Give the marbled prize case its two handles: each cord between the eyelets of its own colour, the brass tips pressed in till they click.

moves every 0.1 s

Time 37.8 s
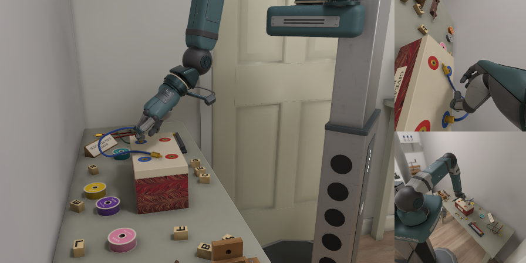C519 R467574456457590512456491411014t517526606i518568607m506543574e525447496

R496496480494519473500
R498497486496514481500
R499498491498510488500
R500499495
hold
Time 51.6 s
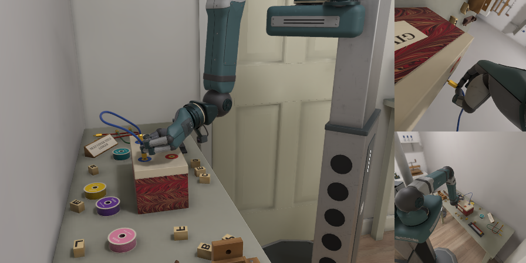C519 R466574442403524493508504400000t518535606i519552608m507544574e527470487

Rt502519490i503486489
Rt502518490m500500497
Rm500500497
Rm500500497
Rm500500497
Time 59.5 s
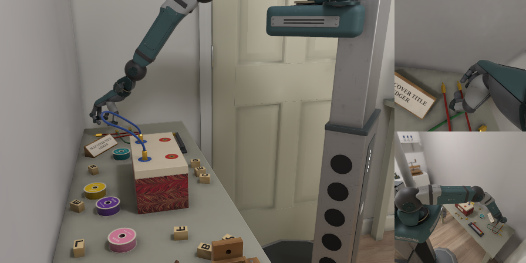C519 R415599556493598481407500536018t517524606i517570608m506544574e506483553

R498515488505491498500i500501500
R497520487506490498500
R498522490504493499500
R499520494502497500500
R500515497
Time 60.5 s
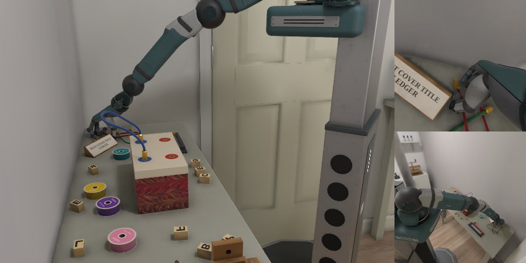C519 R413611553494598483405500532019t517523606i517571608m506544574e511503551

R497500510492512503500
R498501508495508502500
R499501504497504501500
hold
hold
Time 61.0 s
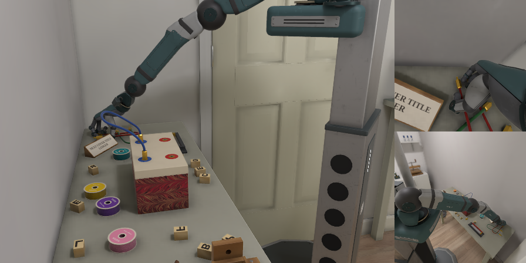C519 R411611556487596474411500546019t517523606i517571608m506544574e512504553

hold
R500500500500500500500
Ri500501500
hold
Rm501500500
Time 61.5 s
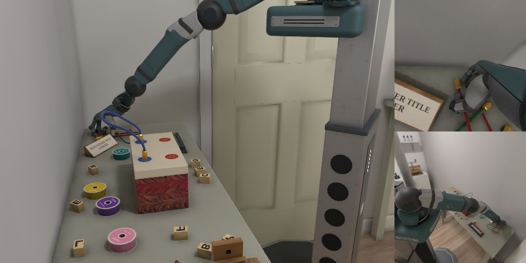C519 R411611556487596474411500546019t517523606i517571608m506544574e511504553

R500501500499502501500t500501500i500499500
R500501500496505503500t501505499i501495498m500500498
R500501499493509505500t501509498i501491497m500500497
R499501499489512507500t501512497i502489496m500500497
R499501499488513507500m500500497
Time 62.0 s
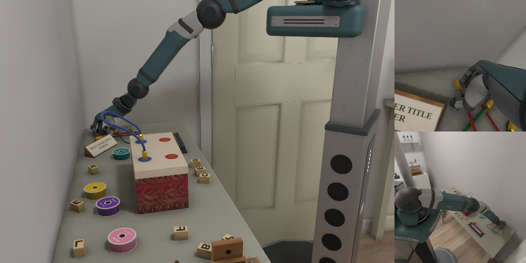C519 R411611556479593469416499554011t517529605i518565605m506544572e511503553

R500502499489511506500t500505499i500496500m500500497
R501502499492508504500t499492503i498507504m500500503
R501503499496504502500m500499504
Rt500492502i499509503m500499505
Ri499506502m500501504
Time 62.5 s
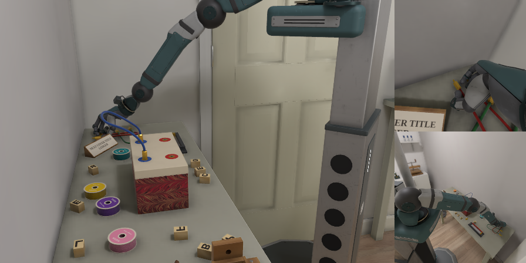C519 R410610556466586462424499565012t517527606i518566607m506543574e511503553

Ri499505501
hold
hold
Ri499500500
Rt500502500i500497500m500500499
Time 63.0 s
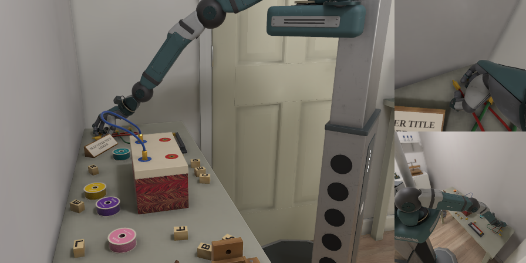C519 R410610556466586462424499565015t518526606i517570608m506544576e511503553

R500502497501498498500i501497499m500500498
R500500496503496496500t500506498i501493497m500500497
R499500494t501510496i502490495m500500497
R498500491500498499500t501510496m500500497
R499502492499500500500t501507498i501495498m500500497
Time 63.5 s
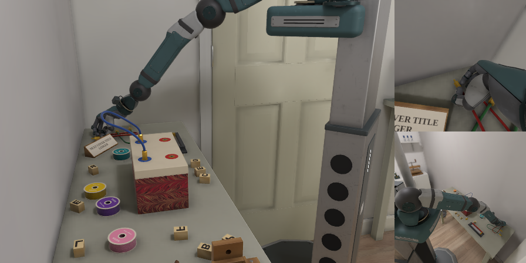C519 R410610555470588463422500562001t518536603i519560604m506544572e511503552

R499503495498502501500t499493504i499505504m500500502
R500503497498502502500t499490504i498506505m500500502
R501503498499501501500t499490504i498507505
Rt500496501i500502501m500500502
Rt500499500m500500502
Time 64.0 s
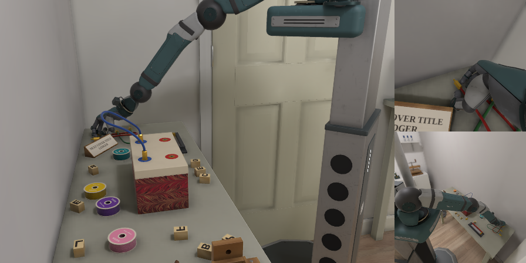C519 R409611553468587461422500563012t517528607i517566608m506543574e511504552

Rt500501499i500499499m500500502
hold
Rt500501500
R499501499500500499500t500505500i500495500
R498500499501498498500m500501500
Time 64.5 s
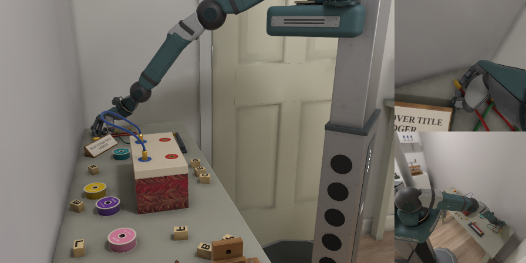C519 R409611554469587462422500563008t517530606i518563608m506543574e511504552

R497500499502497498500i501495500
R496500499t500502500i501495500
R497500500i501495500
R498500500500500500500t500497500i500495500
Rt500499499i500498498
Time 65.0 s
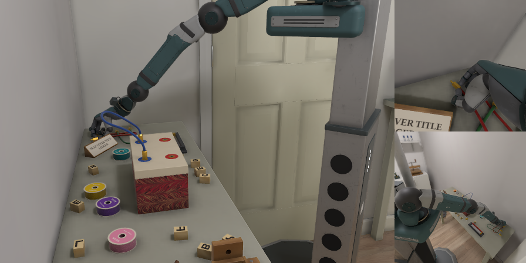C519 R408611554471588463421500561003t517532606i518557609m506544574e513507552

R500500500t500502498i500497497m500500497
Ri500499498
Rt501504499i501497499m500500497
Ri501496499m500500497
Rt501503499m500500497
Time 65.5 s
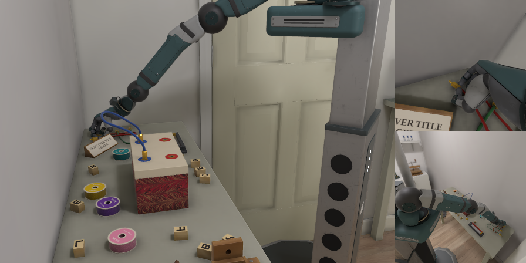C519 R408611553471588463421500561001t518534606i519557608m506544570e513507552

Rt500504499i500495498m500500497
Ri501494497m500500497
Rt500505498m500500497
Rm500500497
Rm500500497
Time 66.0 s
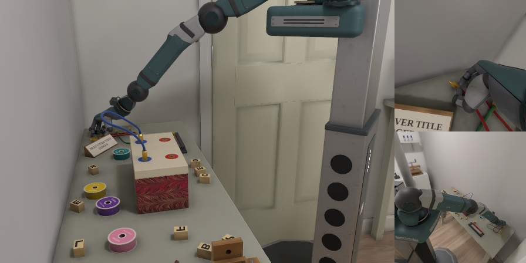C519 R408611553471588463421500561001t517534606i519556608m506544566e513507552

Rm500500497
Rm500501498
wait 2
Rt500502499i500497499
Rt500499500i500501500m500499500
Rt500497501i500502500
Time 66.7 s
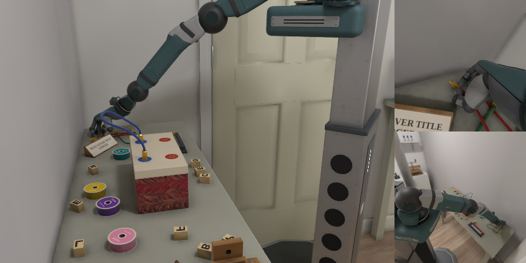C519 R408611553471588463421500561001t517534606i519556608m506545563e513507552

Rt500497501i500503500
Rt500498500
Rt500501499i499503500m500499505
Rm500500506
Rm500501507
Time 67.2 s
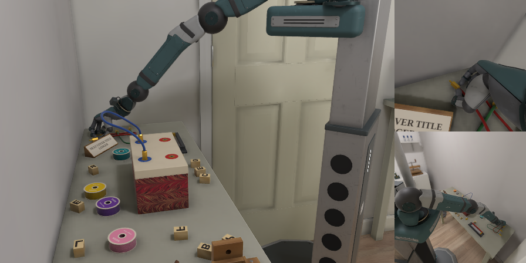C519 R408611553471588463421500561004t517532606i518560608m506543567e513507552

R499500498502498499500t500501500m500500506
R497500496504495497500m500500502
R497500496504495497500m500500502
Rm500500502
hold
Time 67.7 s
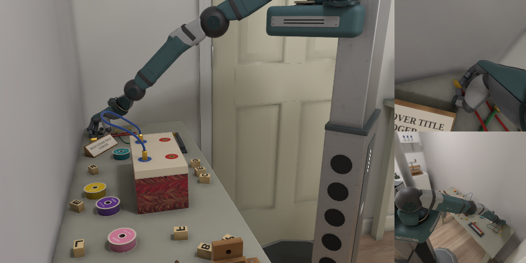C519 R407611552476591465417500556004t517533606i518561608m506544572e514510551

Rm500500502
Rt500501500i500499500
R499499500t500505500i500495500
R497498500
Rt500499500i500499500
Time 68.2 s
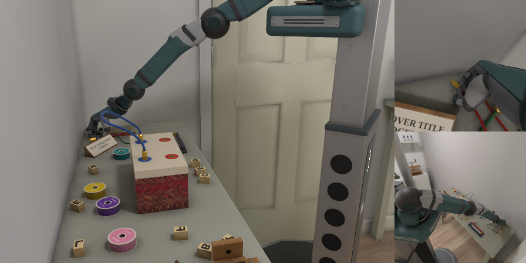C519 R406611552476591465417500556000t517536607i518558609m506543574e514511551

Rt501503498i501496497m500500499
Ri501496497m500500497
R500500500t501505497i501495497
Rt501505497m500500497
Rt501506497i501494497m500500497
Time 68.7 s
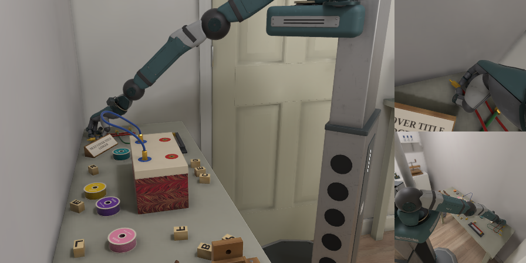C519 R406611552476591465417500556000t518535606i518558607m506543571e515512551

Rm500500497
Rt500507497i501493497m500500497
Rt501508496m500500497
Rt501509496i502492496m500500497
hold
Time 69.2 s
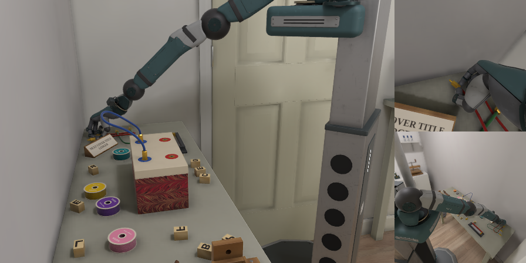C519 R406611552476591465417500556000t518536606i519557608m507544566e515512551

R500498500t501510495i502491495m500501498
R500494501
R501486502502499500500
R503477504504496499500m500501498
R508472505510490497500
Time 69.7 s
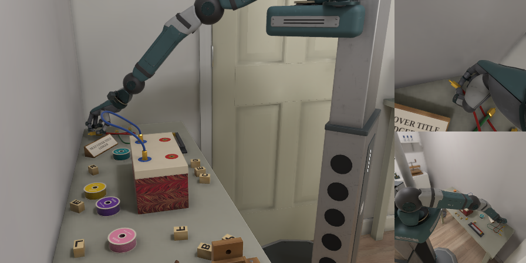C519 R407604553478592468415498553000t517536606i519557608m507545563e510500552

R514471506516483495500
R520472506522475493500
R525472507528468492500
R529472508530463491500
R530471508530462490500
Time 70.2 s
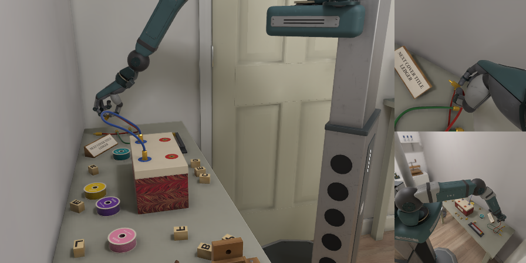C519 R420589559497600507400497501000t517536606i519557608m507545563e505471553

R530471507530461490500
R531473507529459491500
R531473508528459491500
R532473508527459490500
R532473509526459491500
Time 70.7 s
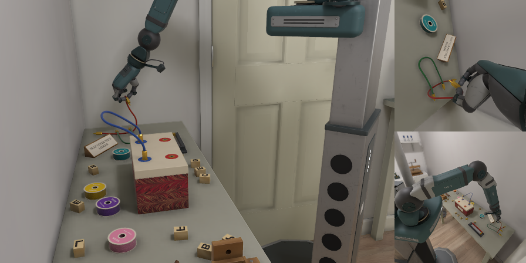C519 R437574565489584552425527440000t517536606i519557608m507545563e509448552

R532473509525459492500
R528471509522465497500
R522468509519474505500
R513465508513485515500
R505461506507496526500
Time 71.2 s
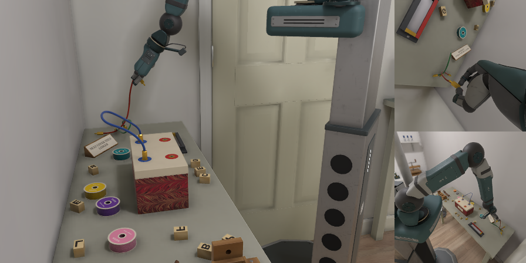C519 R446556569454559566453546425000t517536606i519557608m507545563e517430552

R497460504501503531500
R492463502498505532500
R485471500497504526500
R480480498497502518500
R477487496498500510500
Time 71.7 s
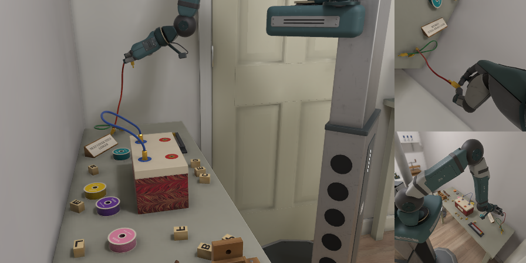C519 R439540569436537567434518427000t517536606i519557608m507545563e518427552

R479493495
R483497496500499501500
R488499497
R494500498
hold
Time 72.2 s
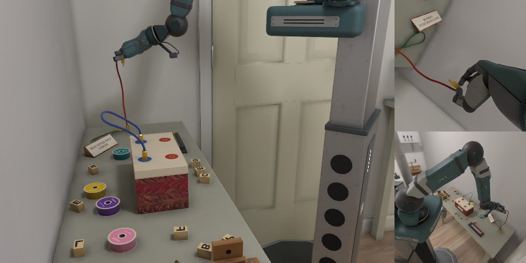C519 R432539567435536566434516426000t517536606i519557608m507545563e517429551

R500500499
hold
hold
hold
hold
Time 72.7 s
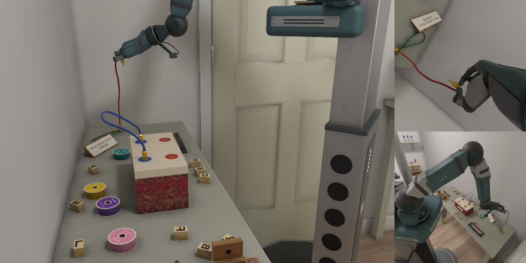C519 R432539567434536566434516426000t517536606i519557608m507545563e517429551

hold
hold
hold
hold
hold
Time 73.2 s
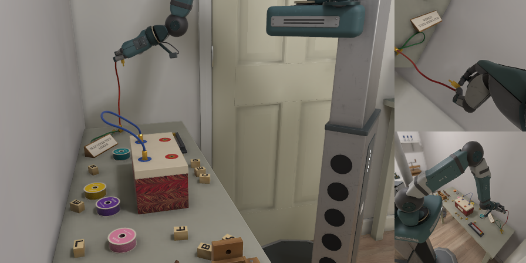C519 R432539567434536566434516426000t517536606i519557608m507545563e517429551

hold
hold
hold
hold
hold
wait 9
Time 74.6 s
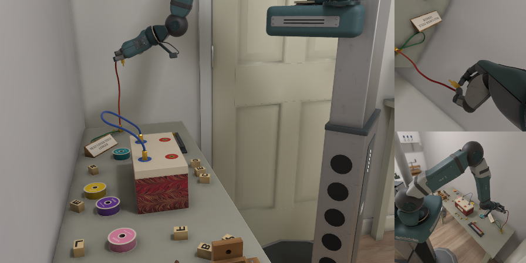C519 R432539567434536566434516426000t517536606i519557608m507545563e517429551

hold
hold
hold
hold
hold
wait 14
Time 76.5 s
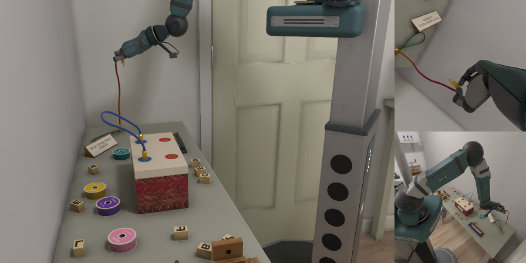C519 R432539567434536566434516426000t517536606i519557608m507545563e517429551

hold
hold
hold
hold
hold
hold
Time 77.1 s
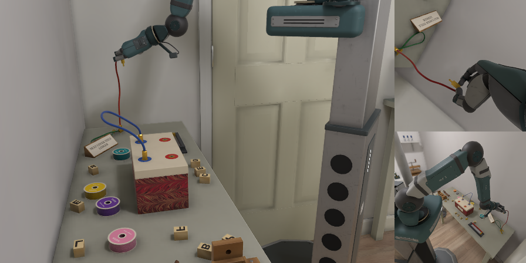C519 R432539567434536566434516426000t517536606i519557608m507545563e517429551

hold
hold
hold
hold
hold
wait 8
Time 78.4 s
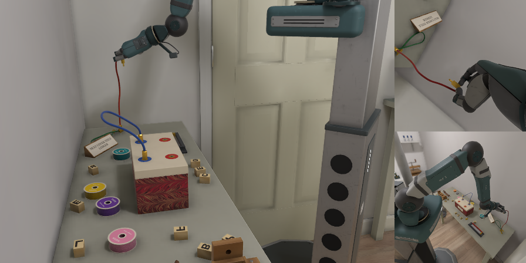C519 R432539567434536566434516426000t517536606i519557608m507545563e517429551

hold
hold
hold
hold
hold
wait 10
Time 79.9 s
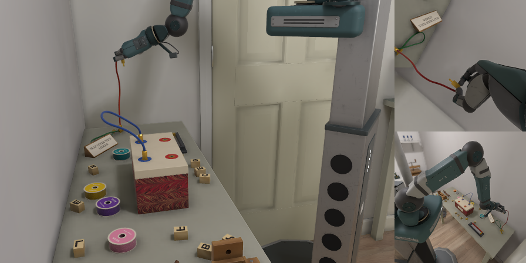C519 R432539567434536566434516426000t517536606i519557607m507545563e517429551

hold
hold
hold
hold
hold
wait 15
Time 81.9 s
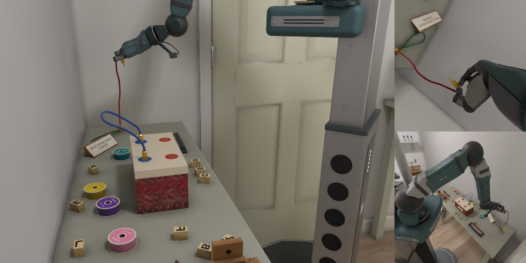C519 R432539567434536566434516426000t517536606i519556607m507545563e517429551

hold
hold
hold
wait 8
R500495500
R500489500
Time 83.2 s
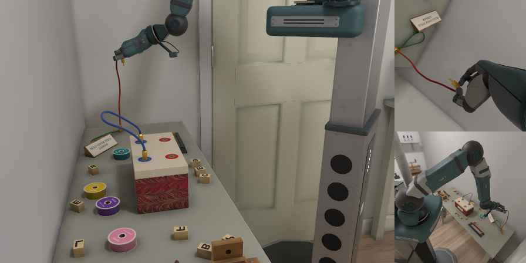C519 R432537567434536566434516426000t517536606i519556607m507545563e517429551

R501481500
R502473499500500500500
R504463495500499500500
R506456491500498500500
R510455486500498500500
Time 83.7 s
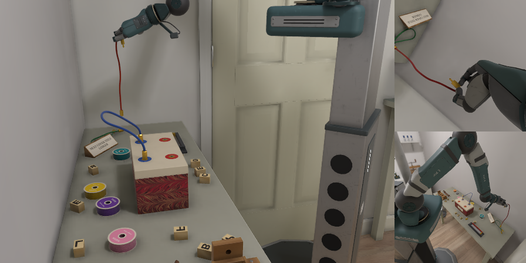C519 R434520564433536565436517425000t517536606i519556607m507545563e526416549

R514458482500497500500
R518466477500496500500
R522475472500495500500
R525485467500493500500
R528493462500492500500
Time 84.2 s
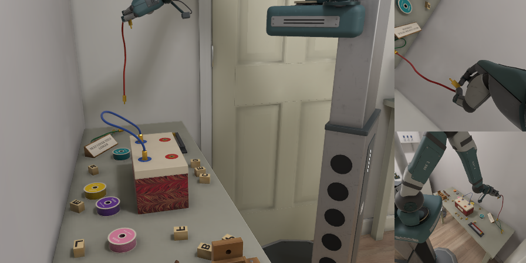C519 R445506549427536559443517419000t517536606i519556607m507545563e541403544

R531498457500491500500
R535500451500489500500
R537500446500487500500
R538500443500486500500
R537500441500485500500
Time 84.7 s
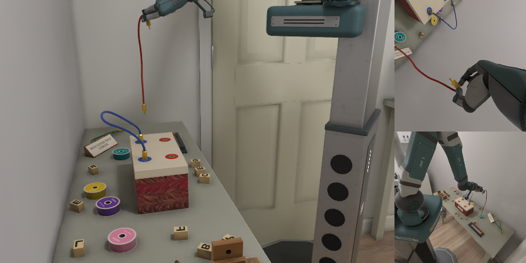C519 R463505522416536542462517409000t517536606i519556607m507545563e550398536

R536500439500484500500
R534500438500484500500
R532501437499484500500
R529501436499484500500
R527500437500484500500
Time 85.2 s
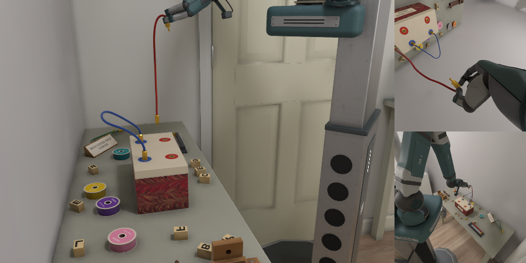C519 R479506490408536517489517402000t517536606i519556607m507545563e557396526

R523500441500485500500
R520500445500487500500
R517500450500489499500
R514501455500490499500
R511500461499492500500
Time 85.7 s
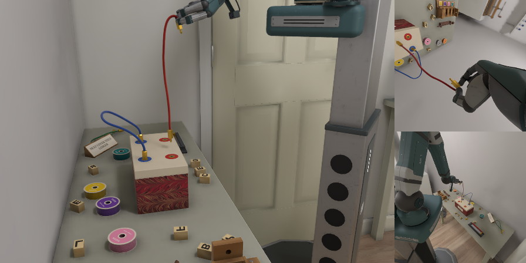C519 R488506464407536498509517402000t517536606i519556607m507545563e560397518

R509500468499493500500
R507502475500495500500
R505504482500496500500
R505512494
R505520507500500500500
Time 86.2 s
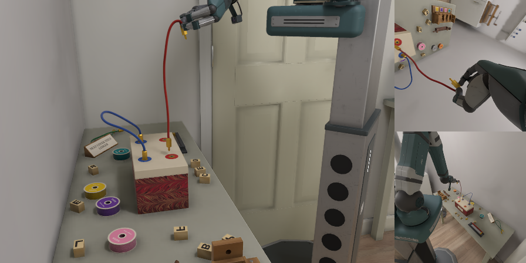C519 R491509455407536492515517403000t517536606i519556607m507545563e559400512

R505528522500503500500
R504534533499505500500
R500540538499506500500
R495546539500507500500
R488550536501508500500
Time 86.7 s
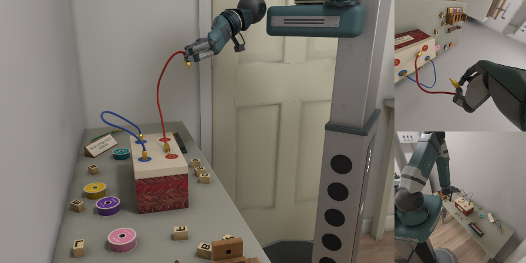C519 R491530473407536501505516401000t517536606i519556607m507545563e544412505

R483552530500508500500
R481553518500506500500
R481553507500504500500
R482548496
R485540489500500500500
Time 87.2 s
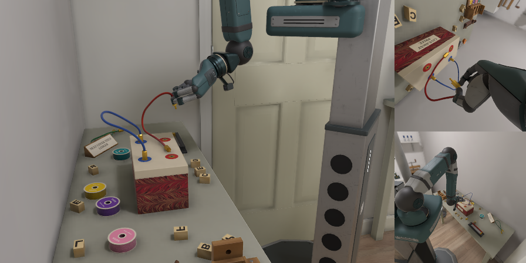C519 R481556478407536508497516401000t517536606i519556607m507545563e526439499

R489529488
R494518491
R498508495
hold
hold
hold
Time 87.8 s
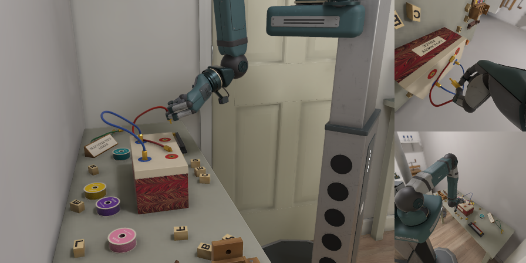C519 R478563475407536508498516401000t517536606i519556607m507545563e524448497

hold
hold
hold
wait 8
R499503501500500502500
R498506501500499504500
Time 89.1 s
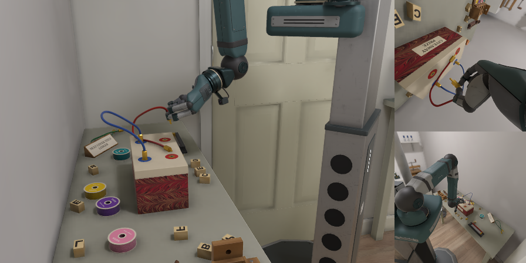C519 R478564475406534508498516401000t517536606i519556607m507545563e523448497

R497512502500499508500
R496516503500498512500
R496519504500499514500
R496518503500499513500
R497514503500499510500
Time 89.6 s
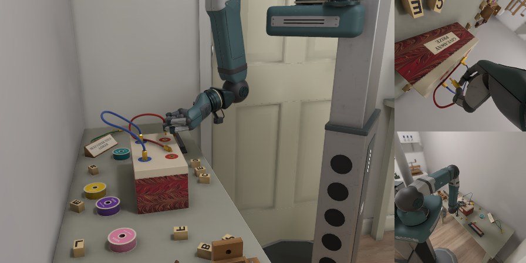C519 R476572476401514505497516401000t517536606i519556607m507545563e520466496

R499509502500500507500
R500504501
hold
R500500500500500500500
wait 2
R500499500
hold
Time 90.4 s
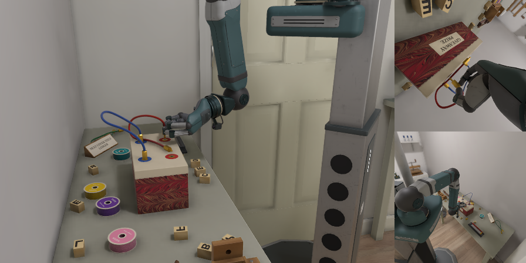C519 R475573477401510505496515401000t517536606i519556607m507545563e520471496

hold
hold
R500500500
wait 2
R500502500
R500503500
R500504500
